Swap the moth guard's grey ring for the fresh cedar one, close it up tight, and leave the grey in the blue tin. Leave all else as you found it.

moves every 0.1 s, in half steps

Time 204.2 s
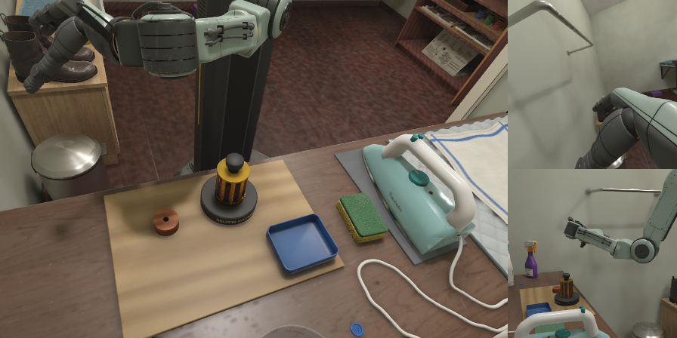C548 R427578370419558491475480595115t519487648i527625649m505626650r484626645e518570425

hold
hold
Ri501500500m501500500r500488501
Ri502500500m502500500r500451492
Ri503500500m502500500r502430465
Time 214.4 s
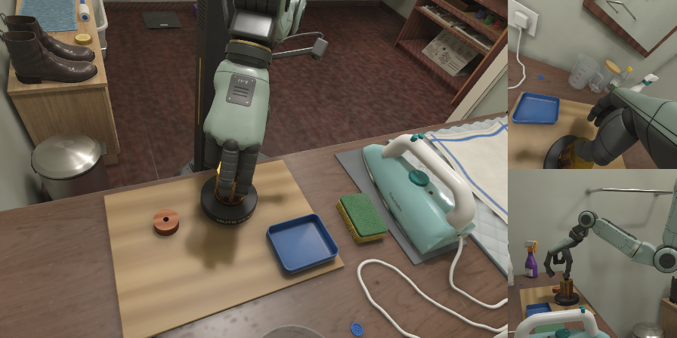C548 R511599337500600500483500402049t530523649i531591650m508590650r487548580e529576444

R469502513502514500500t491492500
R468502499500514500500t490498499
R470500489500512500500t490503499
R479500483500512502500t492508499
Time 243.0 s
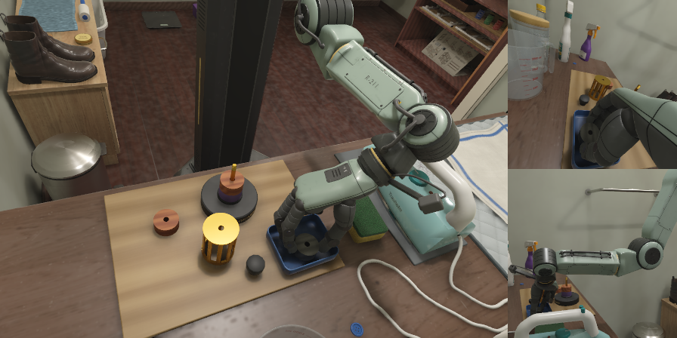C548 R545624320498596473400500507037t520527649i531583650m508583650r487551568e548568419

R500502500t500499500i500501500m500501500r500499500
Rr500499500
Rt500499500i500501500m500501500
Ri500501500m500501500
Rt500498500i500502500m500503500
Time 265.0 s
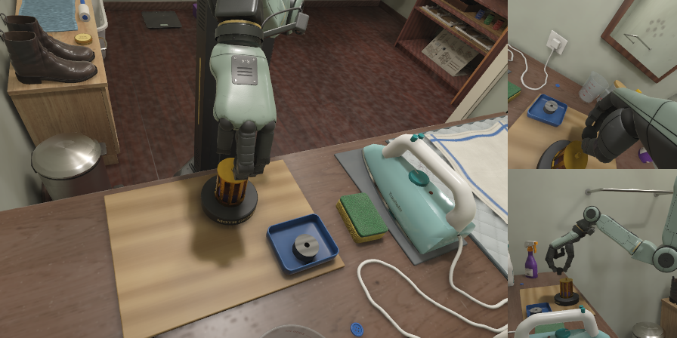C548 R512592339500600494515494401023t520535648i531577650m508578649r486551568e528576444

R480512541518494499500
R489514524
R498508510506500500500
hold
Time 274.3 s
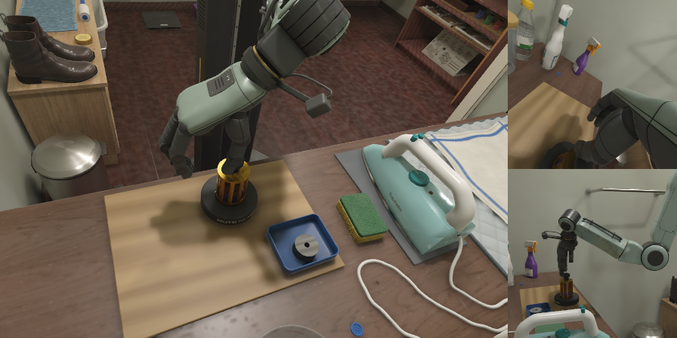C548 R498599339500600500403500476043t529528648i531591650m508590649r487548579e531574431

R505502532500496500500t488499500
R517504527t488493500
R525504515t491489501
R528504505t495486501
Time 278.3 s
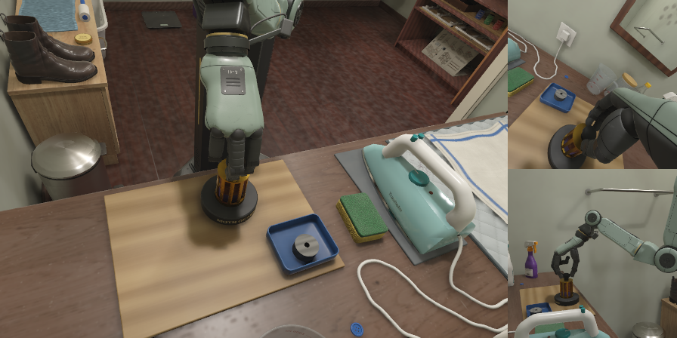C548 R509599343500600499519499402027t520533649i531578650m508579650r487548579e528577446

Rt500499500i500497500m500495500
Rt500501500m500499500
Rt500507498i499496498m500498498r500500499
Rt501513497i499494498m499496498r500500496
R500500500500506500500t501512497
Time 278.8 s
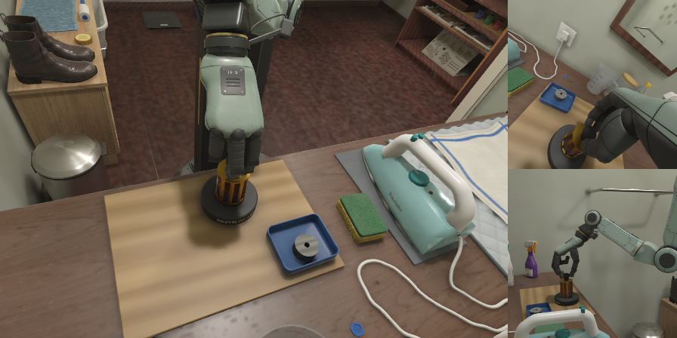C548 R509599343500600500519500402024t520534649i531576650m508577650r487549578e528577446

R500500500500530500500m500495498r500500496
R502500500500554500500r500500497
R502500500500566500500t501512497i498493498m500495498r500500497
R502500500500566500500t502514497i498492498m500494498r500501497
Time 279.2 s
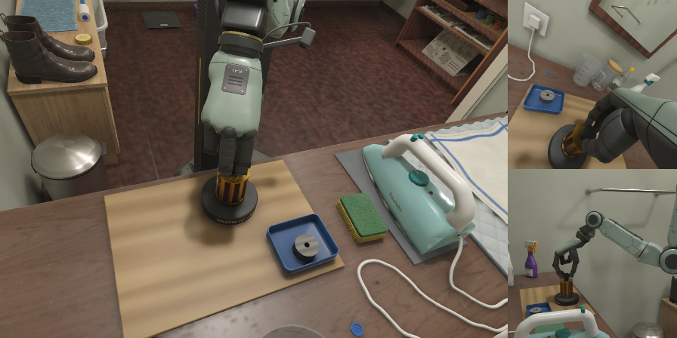C548 R509599343500600500484500401023t519534648i531576650m508576649r487549573e530577450

R500500500500566500500r500501497
R500500500500566500500t503514496r500501497
R500500500500568502500t504514496r500501497
R500500500502572502500i499493498
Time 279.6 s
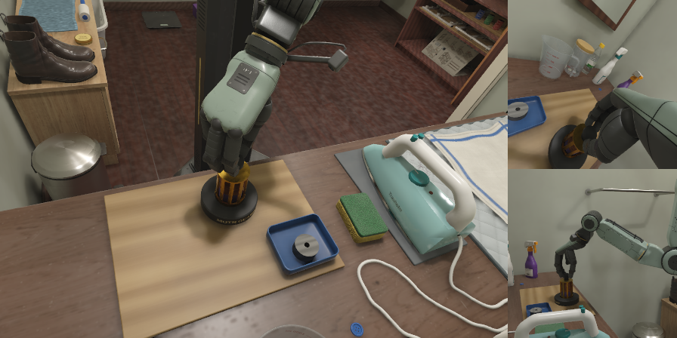C548 R510599343500600499438500422022t516535648i531575650m509576650r487550569e532577448

R500500500502572500500t506510498i499495499m499495498r500501498
R500500500500548500500t507511498r500501499
R500500500500518500500t507513497i499493498m499494498
Rt507515497
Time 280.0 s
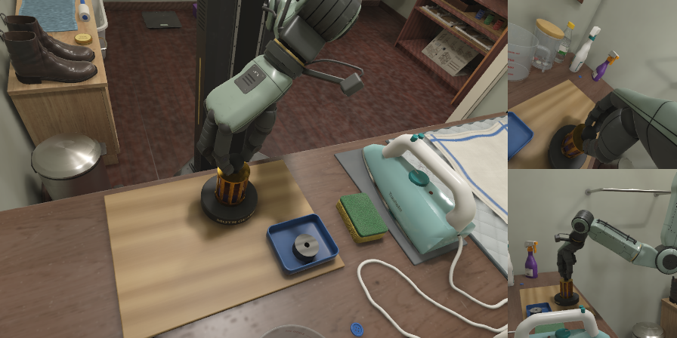C548 R510599343500600499414500449022t517534648i531576650m508576650r487551568e533576442

hold
R500500498500502500500i498492498m500494498
R500500498500530500500t507514496
R500500498502566500500
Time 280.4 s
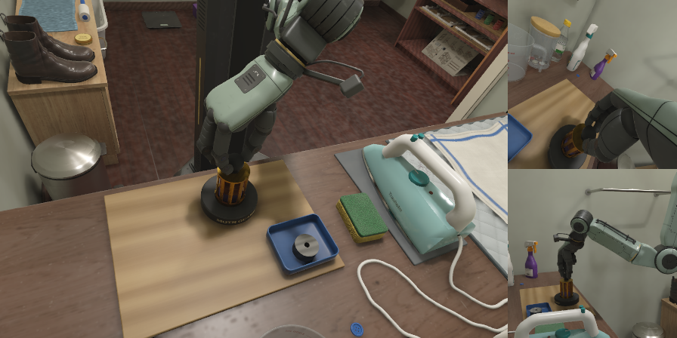C548 R509599344500600499410500457022t517535649i532576650m508575650r487551568e534576440

R500500498502568500500
R500500498500536500500
Rt509515497
hold
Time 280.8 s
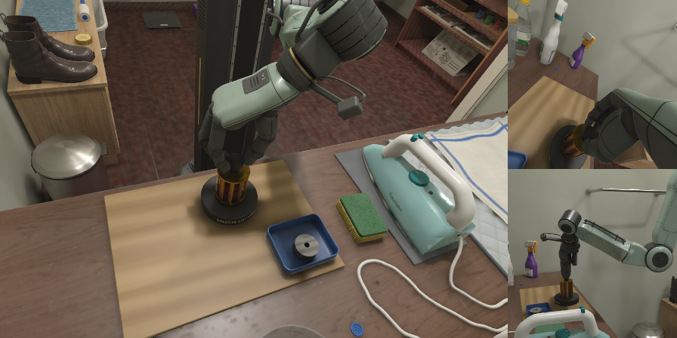C548 R510599343500600499401500486022t517534648i531575650m508576650r487551568e535574432

hold
R500502500502524500500
R498504500500544500500
R496504500500532500500
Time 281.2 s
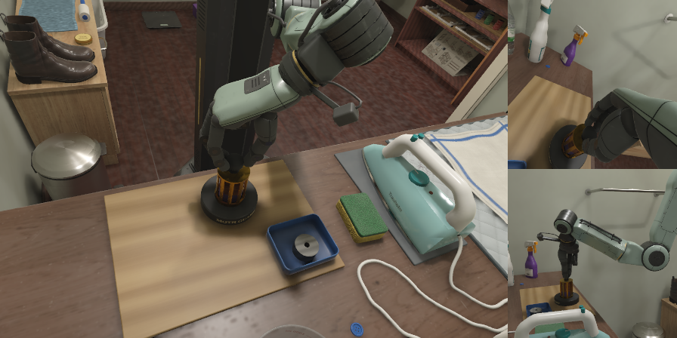C548 R510599343500600499400500502022t517534649i531574650m508576650r487551568e535573428

Rt509515496
hold
R498504500
R500500500500500500500
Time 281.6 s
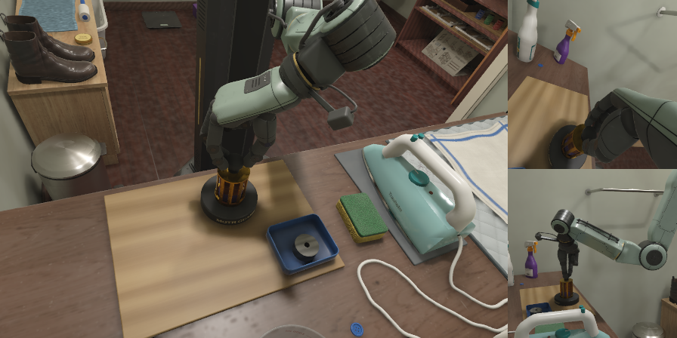C548 R509599343500600500400500506022t517534649i531574650m508575650r487551568e535572426

hold
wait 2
Rt508513497i498494498m500495498
Rt504506499i499497499m500498499
Rt500499500i501500500m500501500
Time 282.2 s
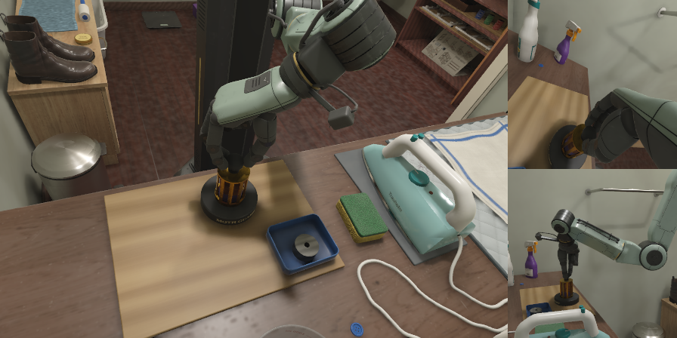C548 R509599343500600499400500505023t518533649i531575650m508576650r487551568e535572427

Ri500501500
Rm500501500
Rt501500500i499501500m500501500
Rt501498500i500502500m500502500
Rt501494500i500508500m500506500r500499502
Rt502491500i500511500m500509500r500499506
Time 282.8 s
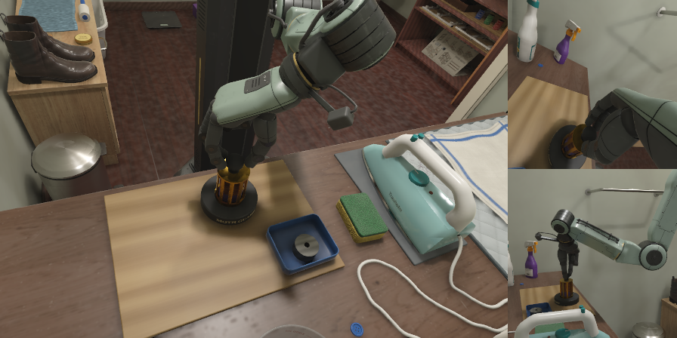C548 R509599343500600500400500506031t518530649i531579650m508580650r487551568e535572426

Rt501490500i500511500m500511500r500497508
Rt501494500r500498508
Rt501498500r500499506
Ri499501500
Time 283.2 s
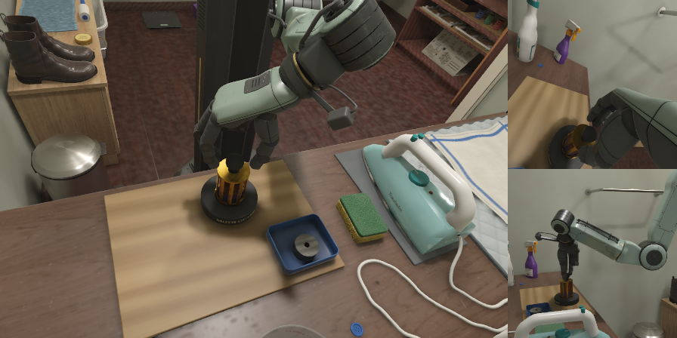C548 R509599343500600500400500506050t519521649i531590650m508590650r487548578e535572426

Rr500500502
hold
R500494500500496500500
R500488500500488500500
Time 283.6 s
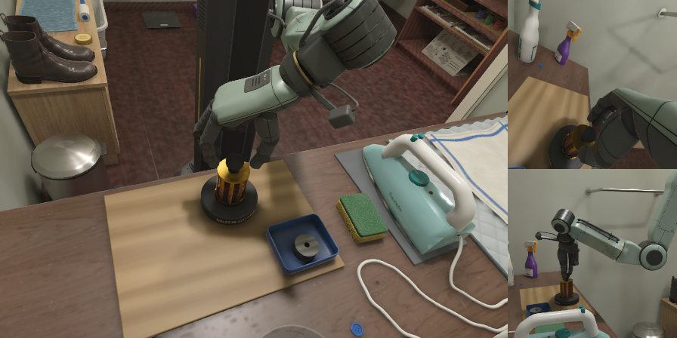C548 R509598343500600500400500503050t520521649i530590650m508590650r487548580e535572426

R500478502502476500500
R500470502500468500500
R502464506494466502500
R503460512488468503500i500501500m500501500
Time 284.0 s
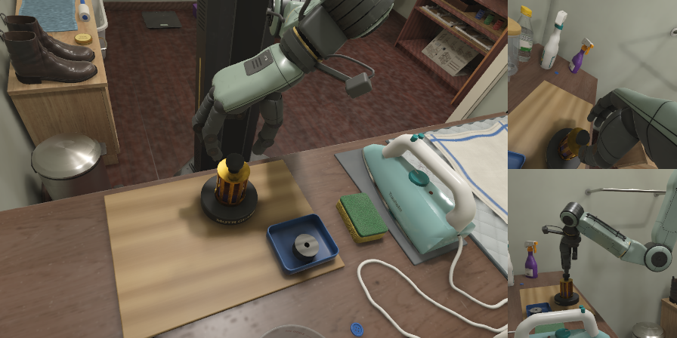C548 R510591344499600497402499480050t520521649i530590650m508590650r487548580e535574431

R505458522484468505500t500498500i500502500m500502500
R507460530482468507500t500499500i500501500m500501500
R506466538482470509500t500497500i500504500m500503500
R508470542480472509500t500499500i500501500m500501500
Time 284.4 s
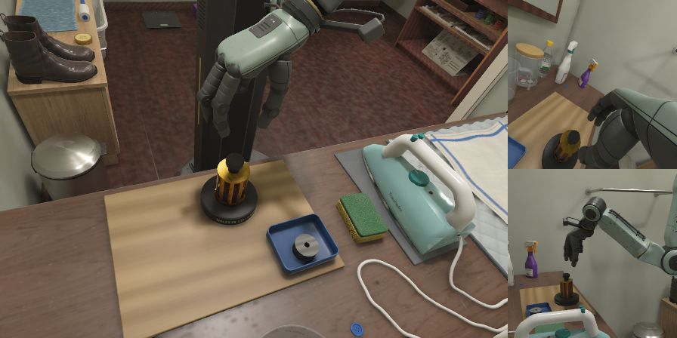C548 R511583350495598483410489458055t519519649i530593650m508593650r487548580e534577446

R510474546480472511500t500497500i500503500m500503500
R510476548480472511500t500499500i500500499m500501500
R508480542484478507500t500496500i500504500m500504500
R507486534488484505500t500494500i500507500m500506500
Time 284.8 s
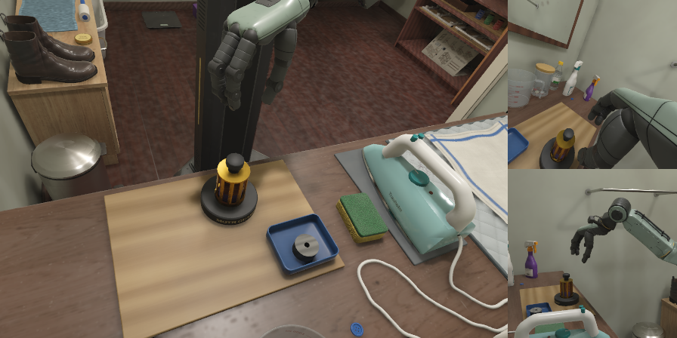C548 R513577359493595469421476444061t519516649i530596650m508596650r487548580e532577468

R503492518t500491500i500510500m500509500
R502498504498498500500t500491500i500508500m500508500
R500502498
hold
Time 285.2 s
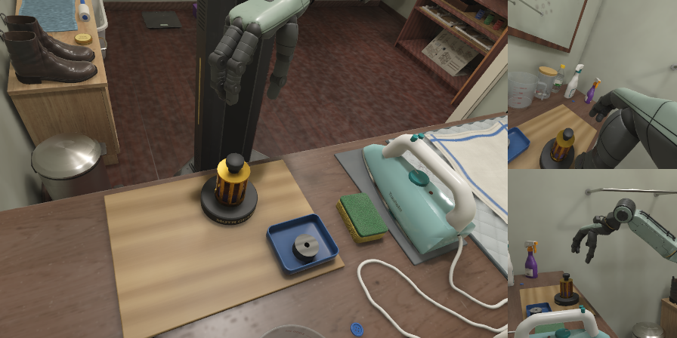C548 R513577361493594467422474443079t519507649i531605650m508605650r487548580e532577474

Rm500501500
hold
hold
hold
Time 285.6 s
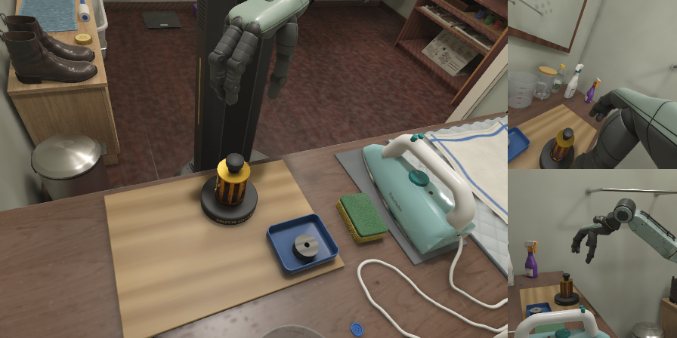C548 R513577361493594467422474443080t519506649i531605650m508606650r487548580e532577474

hold
hold
hold
hold
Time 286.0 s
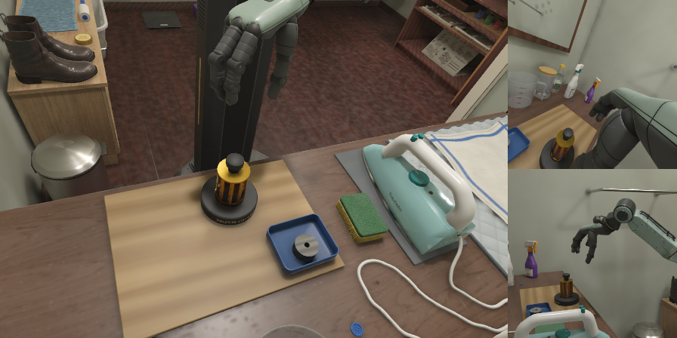C548 R513577361493594467422474443080t519506649i531605650m508606650r487548580e532577474

hold
hold
hold
hold
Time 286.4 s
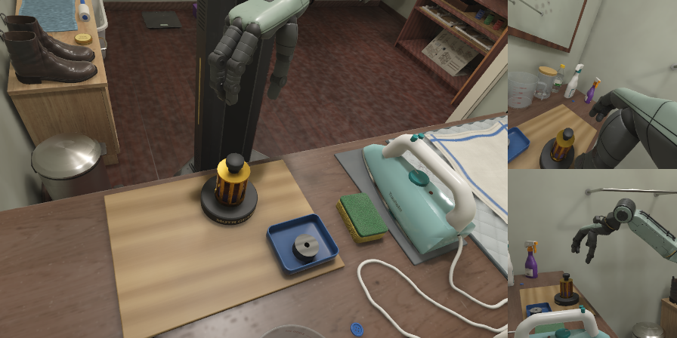C548 R513577361493594467422474443080t519506649i531605650m508606650r487548580e532577474

done
